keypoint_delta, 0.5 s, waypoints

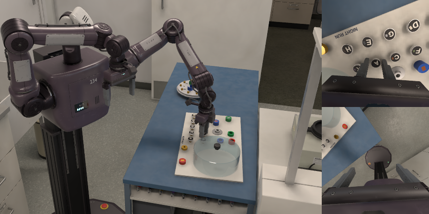R -147 735 1308, 0 100 0, -71 0 -71, 110. L 215 1044 1520, 0 100 0, 54 0 84, 34. Base. Camera 1952, 1 51 86, 100 -1 0

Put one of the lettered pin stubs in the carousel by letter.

R500500500500501499500499498 L500495500482500472519500529 B500500500
